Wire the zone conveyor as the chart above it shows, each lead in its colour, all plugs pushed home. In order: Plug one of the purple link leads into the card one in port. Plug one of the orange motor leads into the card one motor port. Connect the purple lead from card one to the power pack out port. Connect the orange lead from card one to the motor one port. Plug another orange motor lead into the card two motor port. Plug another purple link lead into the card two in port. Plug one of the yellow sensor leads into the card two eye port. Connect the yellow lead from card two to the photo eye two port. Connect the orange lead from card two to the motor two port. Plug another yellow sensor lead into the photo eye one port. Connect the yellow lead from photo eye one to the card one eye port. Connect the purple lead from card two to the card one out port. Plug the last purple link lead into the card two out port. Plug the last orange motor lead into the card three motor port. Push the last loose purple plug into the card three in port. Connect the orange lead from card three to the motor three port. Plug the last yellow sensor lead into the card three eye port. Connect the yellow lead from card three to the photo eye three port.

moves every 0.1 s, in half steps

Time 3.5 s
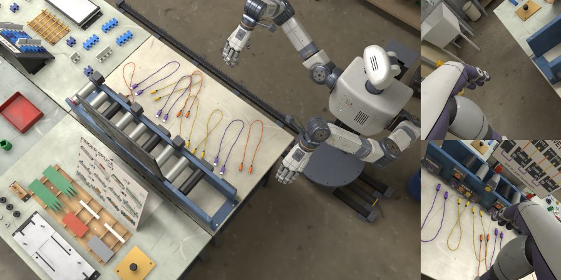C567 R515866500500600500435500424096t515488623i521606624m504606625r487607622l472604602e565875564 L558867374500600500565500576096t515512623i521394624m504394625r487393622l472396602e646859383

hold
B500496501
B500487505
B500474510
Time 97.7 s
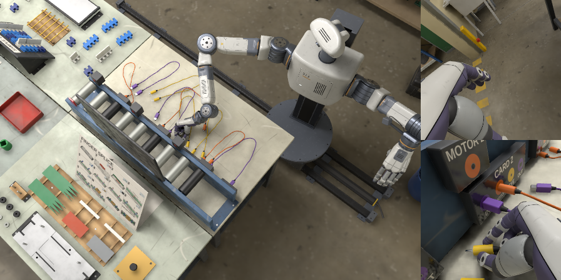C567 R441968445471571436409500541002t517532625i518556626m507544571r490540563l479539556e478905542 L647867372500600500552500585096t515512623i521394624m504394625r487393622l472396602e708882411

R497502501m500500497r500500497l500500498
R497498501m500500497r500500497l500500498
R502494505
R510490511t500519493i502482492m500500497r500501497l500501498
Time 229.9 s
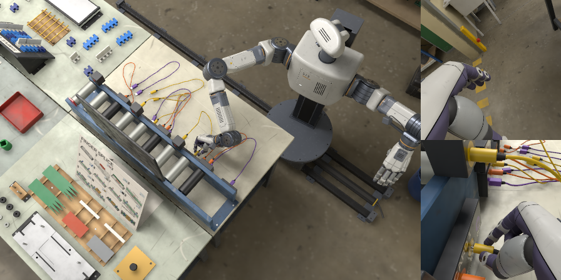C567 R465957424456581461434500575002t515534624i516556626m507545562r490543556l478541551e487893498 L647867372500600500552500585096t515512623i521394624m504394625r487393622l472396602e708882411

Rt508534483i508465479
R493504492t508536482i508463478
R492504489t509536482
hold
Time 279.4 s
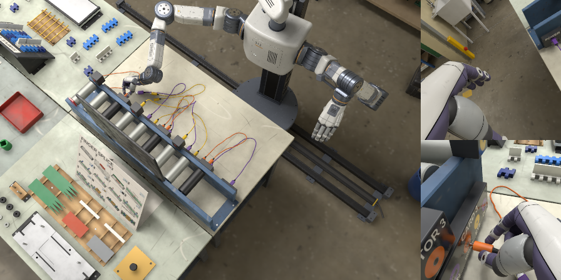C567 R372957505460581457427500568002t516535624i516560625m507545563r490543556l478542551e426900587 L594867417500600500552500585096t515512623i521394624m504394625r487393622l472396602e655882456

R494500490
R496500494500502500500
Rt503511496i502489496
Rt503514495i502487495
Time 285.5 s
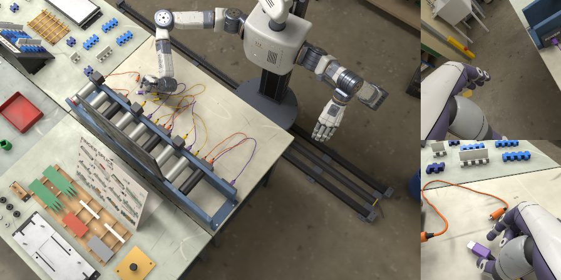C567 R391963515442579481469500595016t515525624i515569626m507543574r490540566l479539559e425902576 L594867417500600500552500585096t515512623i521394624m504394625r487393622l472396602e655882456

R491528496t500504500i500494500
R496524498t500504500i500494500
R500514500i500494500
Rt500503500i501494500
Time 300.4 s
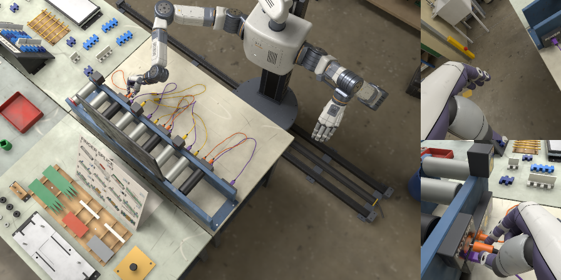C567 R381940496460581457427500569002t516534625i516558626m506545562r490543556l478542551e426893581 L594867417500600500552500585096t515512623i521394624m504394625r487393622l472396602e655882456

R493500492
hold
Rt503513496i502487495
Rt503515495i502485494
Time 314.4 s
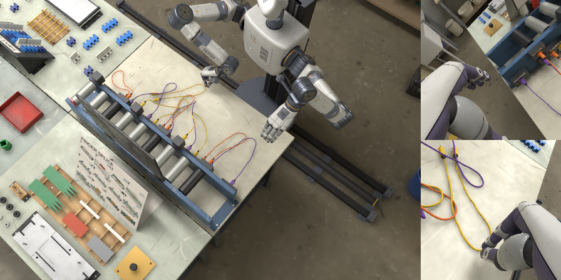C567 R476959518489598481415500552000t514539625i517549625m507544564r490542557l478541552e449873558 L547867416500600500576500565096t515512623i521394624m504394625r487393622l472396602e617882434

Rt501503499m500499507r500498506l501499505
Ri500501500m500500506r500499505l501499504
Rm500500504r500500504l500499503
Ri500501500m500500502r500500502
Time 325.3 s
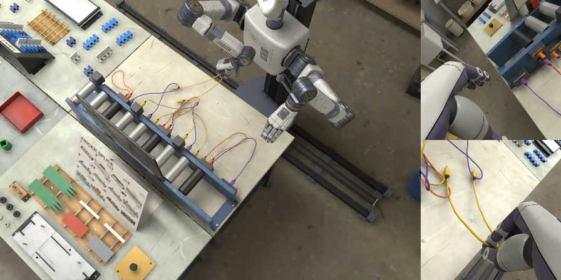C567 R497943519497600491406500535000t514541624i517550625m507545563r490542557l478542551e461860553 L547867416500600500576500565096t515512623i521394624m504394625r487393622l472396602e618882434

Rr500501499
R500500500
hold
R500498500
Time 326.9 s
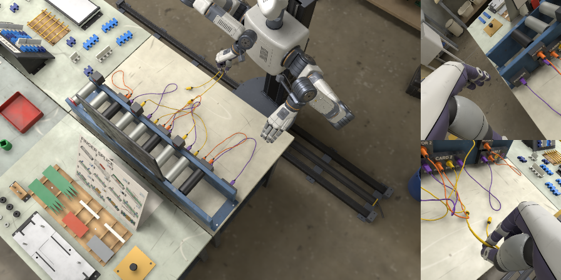C567 R497917511498596473401501512000t514541624i517550625m507545563r490543556l478542551e463847569 L547867416500600500576500565096t515512623i521394624m504394625r487393622l472396602e618882434

R492452487490486503500
R490452487490486501500
R486452486490486499500
R485454488490486501500
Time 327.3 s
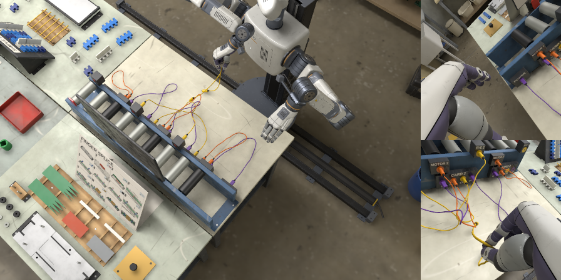C567 R495907507500594466400501502000t514541624i517550625m507545563r490543556l478542551e460847577 L547867416500600500576500565096t515512623i521394624m504394625r487393622l472396602e618882434

R487454488492488501500
R490454487492488501500
R489462489492488501500
R491472493494492501500e495500524
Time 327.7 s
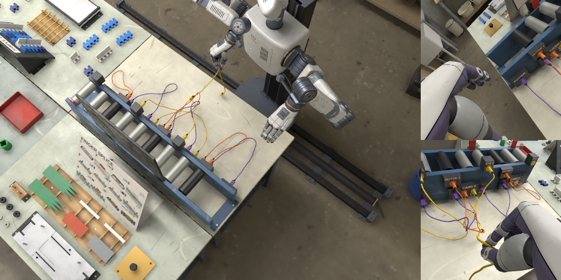C567 R493897505503592461400500493000t514541624i517550625m507545563r490543556l478542551e458848583 L547867416500600500576500565096t515512623i521394624m504394625r487393622l472396602e618882434

R495484495496496499500
hold
hold
hold
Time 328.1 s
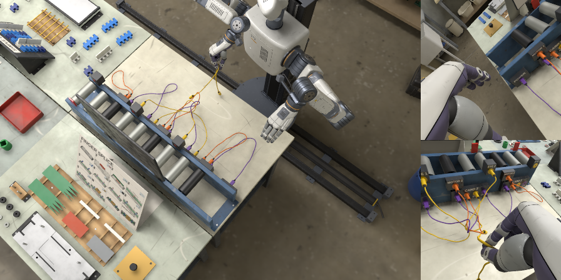C567 R492895504504591459400500491000t514541624i517550625m507545563r490543556l478542551e458848584 L547867416500600500576500565096t515512623i521394624m504394625r487393622l472396602e617882434

hold
R499490506498498500500
R497480510496496499500
R494472511496494499500
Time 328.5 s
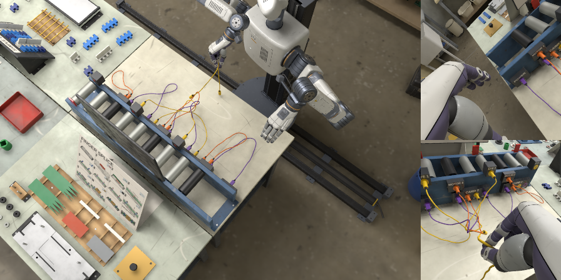C567 R492893505505591458401500489000t514541624i517550625m507545563r490543556l478542551e457849587 L547867416500600500576500565096t515512623i521394624m504394625r487393622l472396602e617882434

R494468513496494499500
R492466513496494499500
R492466513496494499500
R494466513494494499500
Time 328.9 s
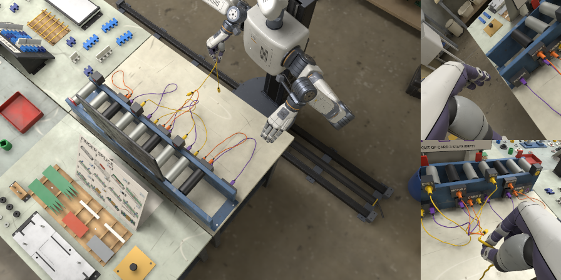C567 R490886508507589456401500485000t514541624i517550625m507545563r490543556l478542551e455850592 L547867416500600500576500565096t515512623i521394624m504394625r487393622l472396602e617882434

R494468513494494499500
R494470511496494499500
R495476509496496499500
R497486506
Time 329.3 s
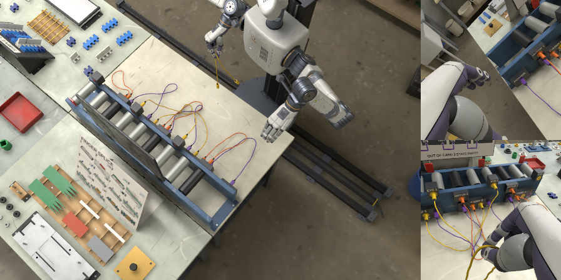C567 R489880510509588453402500481000t514541624i517550625m507545563r490543556l478542551e454851597 L547867416500600500576500565096t515512623i521394624m504394625r487393622l472396602e617882434

hold
hold
hold
hold
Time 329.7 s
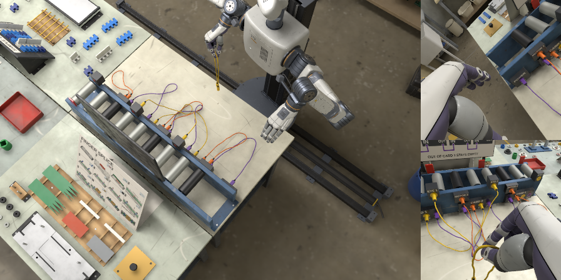C567 R489879510509588453402500481000t514541624i517550625m507545563r490543556l478542551e454851598 L547867416500600500576500565096t515512623i521394624m504394625r487393622l472396602e617882434

hold
hold
hold
hold
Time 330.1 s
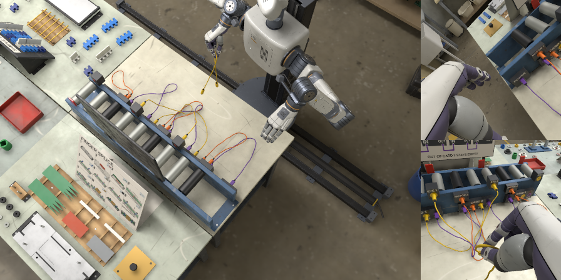C567 R489879510509588453402500481000t514541624i517550625m507545563r490543556l478542551e454851598 L547867416500600500576500565096t515512623i521394624m504394625r487393622l472396602e617882434

hold
hold
hold
hold
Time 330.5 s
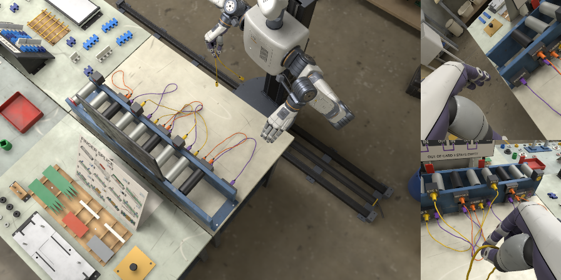C567 R489879510509588453402500481000t514541624i517550625m507545563r490543556l478542551e454851598 L547867416500600500576500565096t515512623i521394624m504394625r487393622l472396602e617882434

hold
hold
hold
hold
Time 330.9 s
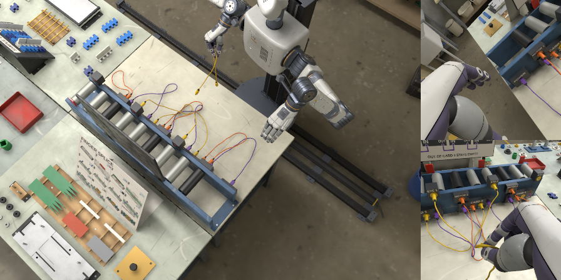C567 R489879510509588453402500481000t514541624i517550625m507545563r490543556l478542551e454851598 L547867416500600500576500565096t515512623i521394624m504394625r487393622l472396602e617882434

hold
hold
hold
hold
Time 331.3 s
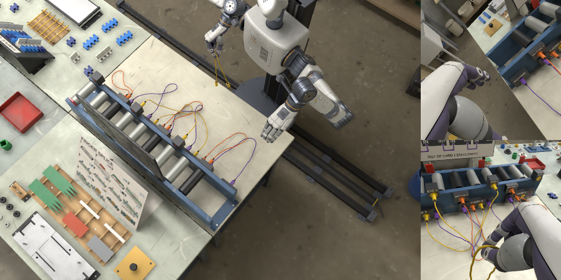C567 R489879510509588453402500481000t514541624i517550625m507545563r490543556l478542551e454851598 L547867416500600500576500565096t515512623i521394624m504394625r487393622l472396602e617882434

hold
hold
hold
hold
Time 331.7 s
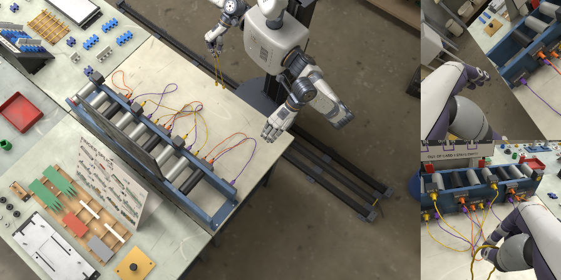C567 R489879510509588453402500481000t514541624i517550625m507545563r490543556l478542551e454851598 L547867416500600500576500565096t515512623i521394624m504394625r487393622l472396602e617882434

hold
hold
hold
hold
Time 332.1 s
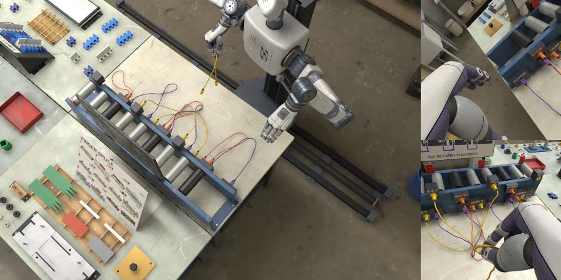C567 R489879510509588453402500481000t514541624i517550625m507545563r490543556l478542551e454851598 L547867416500600500576500565096t515512623i521394624m504394625r487393622l472396602e617882434

hold
hold
hold
hold
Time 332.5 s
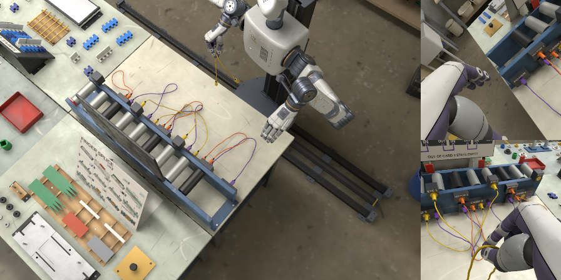C567 R489879510509588453402500481000t514541624i517550625m507545563r490543556l478542551e454851598 L547867416500600500576500565096t515512623i521394624m504394625r487393622l472396602e617882434

hold
hold
hold
hold
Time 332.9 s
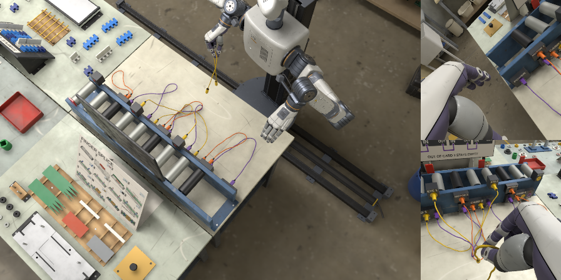C567 R489879510509588453402500481000t514541624i517550625m507545563r490543556l478542551e454851598 L547867416500600500576500565096t515512623i521394624m504394625r487393622l472396602e617882434

hold
hold
hold
hold
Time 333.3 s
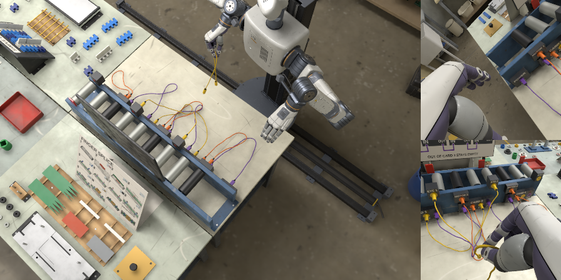C567 R489879510509588453402500481000t514541624i517550625m507545563r490543556l478542551e454851598 L547867416500600500576500565096t515512623i521394624m504394625r487393622l472396602e617882434

hold
hold
hold
hold
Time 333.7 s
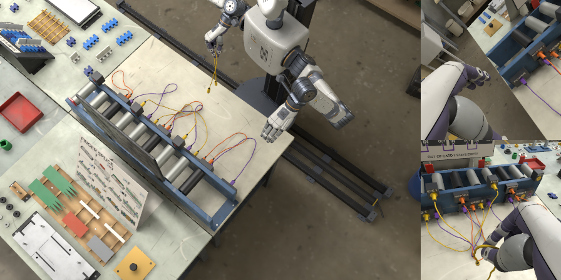C567 R489879510509588453402500481000t514541624i517550625m507545563r490543556l478542551e454851598 L547867416500600500576500565096t515512623i521394624m504394625r487393622l472396602e617882434

hold
hold
hold
hold
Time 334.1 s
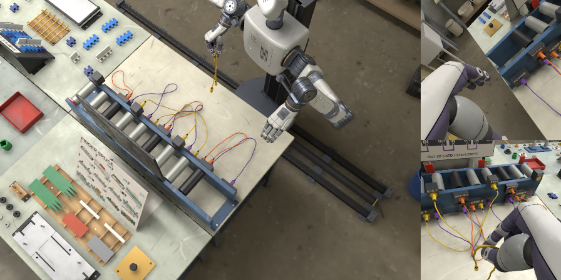C567 R489879510509588453402500481000t514541624i517550625m507545563r490543556l478542551e454851598 L547867416500600500576500565096t515512623i521394624m504394625r487393622l472396602e617882434

hold
hold
hold
hold
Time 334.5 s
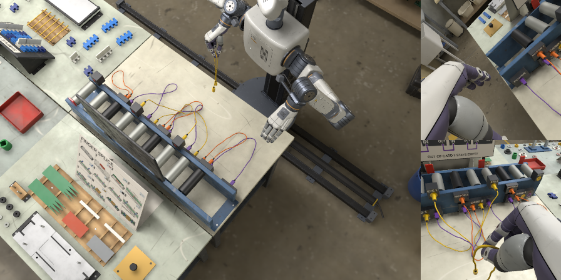C567 R489879510509588453402500481000t514541624i517550625m507545563r490543556l478542551e454851598 L547867416500600500576500565096t515512623i521394624m504394625r487393622l472396602e617882434

hold
hold
hold
hold
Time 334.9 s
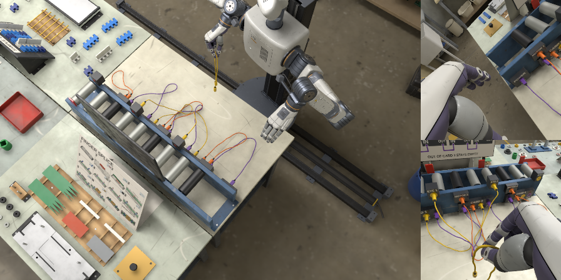C567 R489879510509588453402500481000t514541624i517550625m507545563r490543556l478542551e454851598 L547867416500600500576500565096t515512623i521394624m504394625r487393622l472396602e617882434

hold
hold
hold
hold
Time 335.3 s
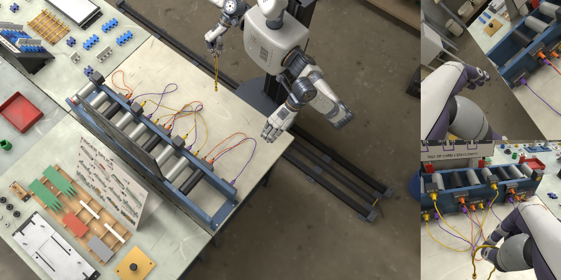C567 R489879510509588453402500481000t514541624i517550625m507545563r490543556l478542551e454851598 L547867416500600500576500565096t515512623i521394624m504394625r487393622l472396602e617882434

hold
hold
hold
hold
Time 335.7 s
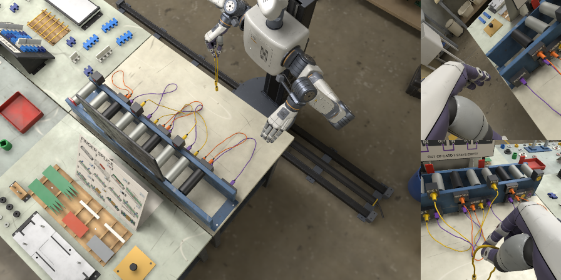C567 R489879510509588453402500481000t514541624i517550625m507545563r490543556l478542551e454851598 L547867416500600500576500565096t515512623i521394624m504394625r487393622l472396602e617882434

hold
hold
hold
hold
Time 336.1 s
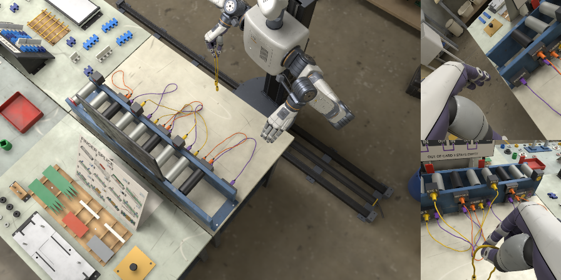C567 R489879510509588453402500481000t514541624i517550625m507545563r490543556l478542551e454851598 L547867416500600500576500565096t515512623i521394624m504394625r487393622l472396602e617882434

hold
hold
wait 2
R496500499
R492500501
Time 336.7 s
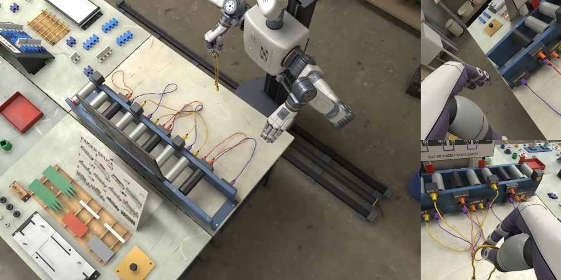C567 R489879510509588453402500481000t514541624i517550625m507545563r490543556l478542551e454851598 L547867416500600500576500565096t515512623i521394624m504394625r487393622l472396602e617882434

R483500504500498500500
R477498507
R469498508500496500500e489514525
R462496509
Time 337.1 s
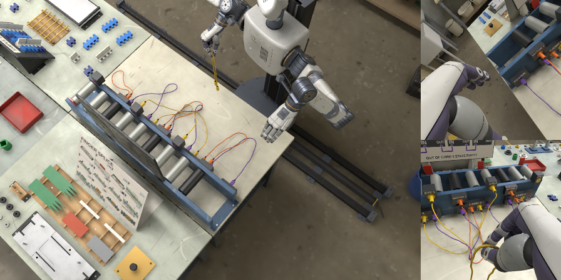C567 R484879511510588453402500479000t514541624i517550625m507545563r490543556l478542551e452854602 L547867416500600500576500565096t515512623i521394624m504394625r487393622l472396602e618882434

R452496512500496500500
R444496513500496500500
R435496516500494500500
R429496517500494500500
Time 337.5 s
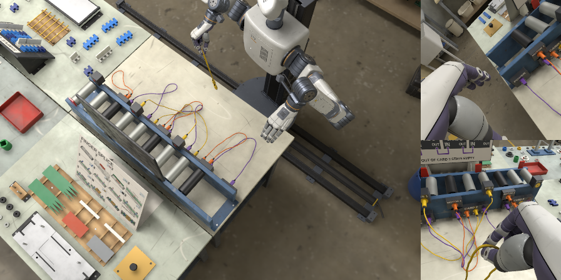C567 R473878514512588453403500475000t514541624i517550625m507545563r490543556l478542551e447861609 L547867416500600500576500565096t515512623i521394624m504394625r487393622l472396602e618882434

R421494520500494500500
R415494519500494500500
R413494519500494502500e493538541
R413498517500494502500
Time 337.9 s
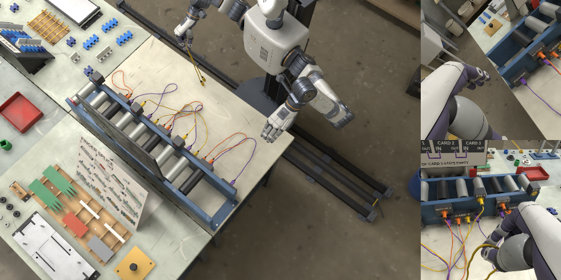C567 R455877518514588454404500471000t514541624i517550625m507545563r490543556l478542551e444870618 L547867416500600500576500565096t515512623i521394624m504394625r487393622l472396602e618882434

R415500515500494500500
R413502515500494500500
R411504515500494502500
R412506513500494502500
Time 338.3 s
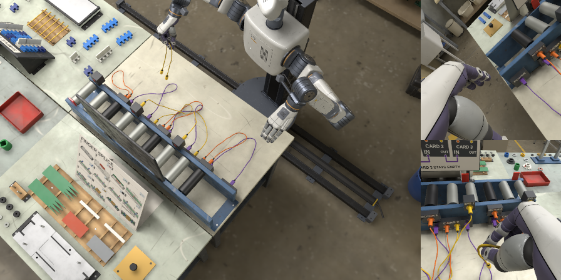C567 R436877521516588455406500466000t514541624i517550625m507545563r490543556l478542551e442878624 L547867416500600500576500565096t515512623i521394624m504394625r487393622l472396602e617882434

R412510509500494500500
R412512507500496500500
R414514507500496500500e496512501
R415516505500496500500e496510499
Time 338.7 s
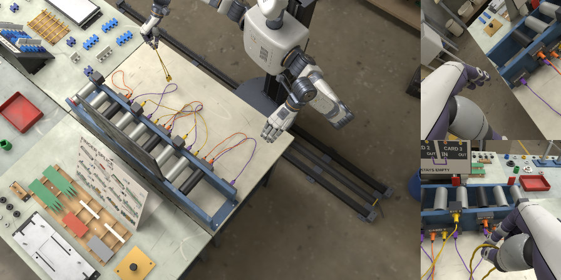C567 R417880523518588456407501462000t514541624i517550625m507545563r490543556l478542551e441882625 L547867416500600500576500565096t515512623i521394624m504394625r487393622l472396602e618882434

R419514504498496502500
R423516504498496502500
R433514503500496500500
R439512502
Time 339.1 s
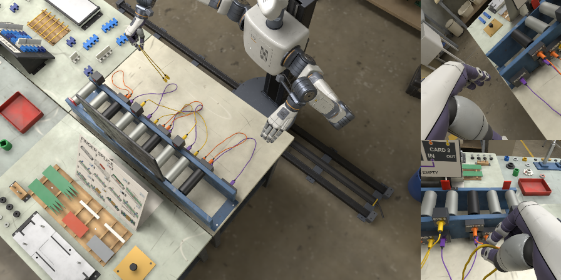C567 R402883524520588456409500459000t514541624i517550625m507545563r490543556l478542551e440884622 L547867416500600500576500565096t515512623i521394624m504394625r487393622l472396602e618882434

R449508501500498502500
R457508502500498502500
R466506502
R474506501
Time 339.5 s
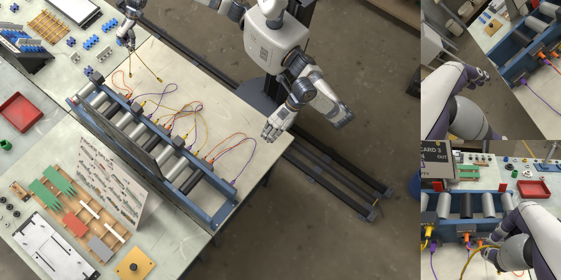C567 R392885525520588457410500457000t514541624i517550625m507545563r490543556l478542551e438885619 L547867416500600500576500565096t515512623i521394624m504394625r487393622l472396602e618882434

R482504500
R490502501
R497504506
R505510511500498500500
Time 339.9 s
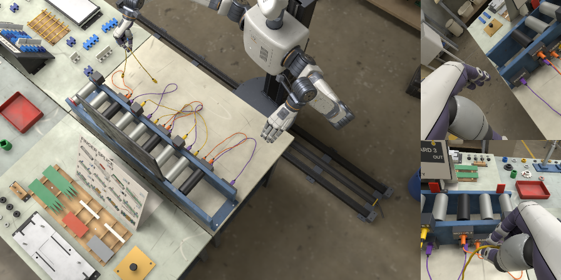C567 R389886525520588457410500457000t514541624i517550625m507545563r490543556l478542551e438885619 L547867416500600500576500565096t515512623i521394624m504394625r487393622l472396602e618882434

R510518519502498500500
R512528530504500503500
R517538541504500503500
R522546547504500501500
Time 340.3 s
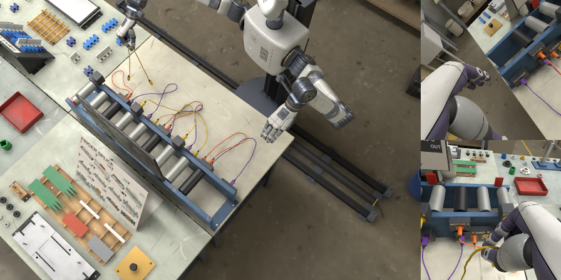C567 R391892531519589459410500457000t514541624i517550625m507545563r490543556l478542551e440889626 L547867416500600500576500565096t515512623i521394624m504394625r487393622l472396602e618882434

R524550551504500501500
R523550553506500503500
R523550553506500503500
R524552551506500501500
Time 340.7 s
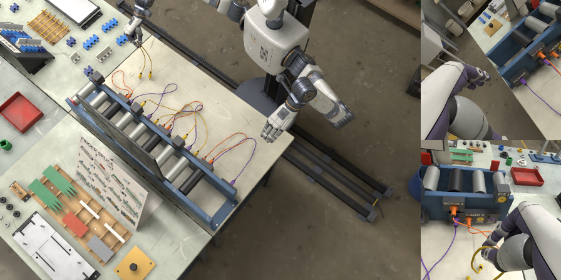C567 R396901541518591462410499457000t514541624i517550625m507545563r490543556l478542551e444896638 L547867416500600500576500565096t515512623i521394624m504394625r487393622l472396602e618882434

R524552549506500501500
R522554549506500503500
R520554547506500503500
R520554547506500501500
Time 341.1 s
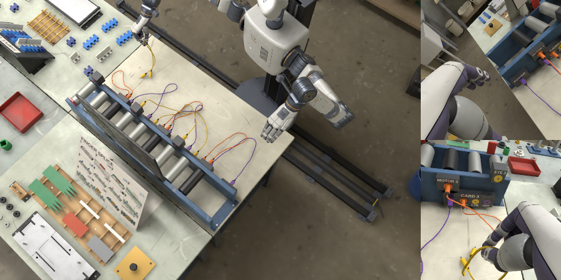C567 R401914553516593466409500457000t514541624i517550625m507545563r490543556l478542551e451902649 L547867416500600500576500565096t515512623i521394624m504394625r487393622l472396602e618882434

R518554545506500501500
R517554543
R515556538504500503500
R515556538506502503500
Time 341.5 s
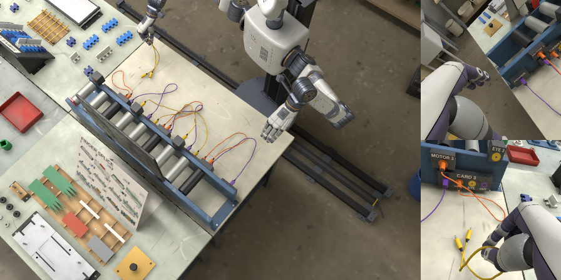C567 R405926562515594469409500458000t514541624i517550625m507545563r490543556l478542551e459906658 L547867416500600500576500565096t515512623i521394624m504394625r487393622l472396602e618882434

R515556536506502501500
R515556536504502501500
R513558536504502503500e537520529 Le500500500
R514558534504502503500
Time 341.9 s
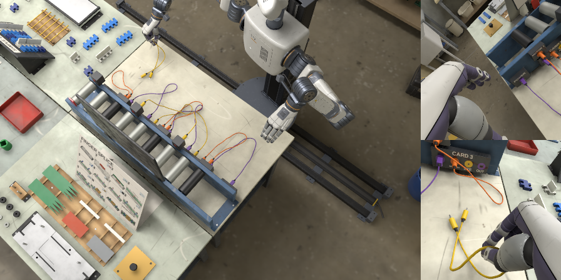C567 R407937570513595471409500459000t514541624i517550625m507545563r490543556l478542551e466910664 L547867416500600500576500565096t515512623i521394624m504394625r487393622l472396602e618882434

R512556534504502503500
R513558536506502501500
R514556534506502503500
R514554534
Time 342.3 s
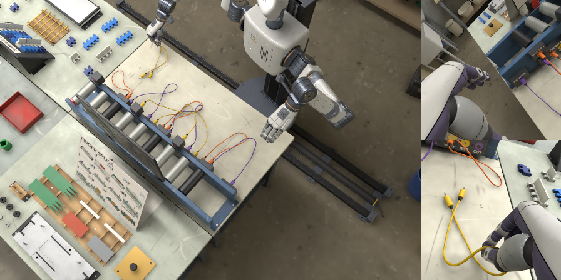C567 R410951578511596475408500461000t514541624i517550625m507545563r490543556l478542551e474912669 L547867416500600500576500565096t515512623i521394624m504394625r487393622l472396602e618882434

R512550532504502501500
R509542525504502501500
R506528517
R505518511502500502500e510508503
